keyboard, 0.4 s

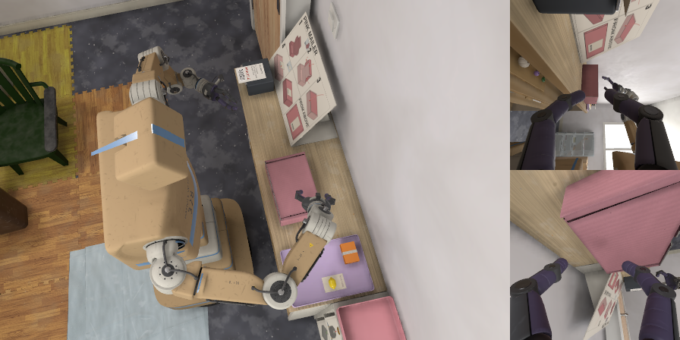R 138 1378 467, 3 80 60, -99 -7 15, 74, tips 0 -46 146, 0 45 147. L -153 1450 879, 82 -1 -58, 2 -100 5, 26, tips 0 21 146, 0 -21 146. Base. Camera 1506, -4 92 38, 100 5 0

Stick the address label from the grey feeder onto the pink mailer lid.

R> a4 r6 w4 i4 q13 l18 L> a27 r13 w76 i3 q6
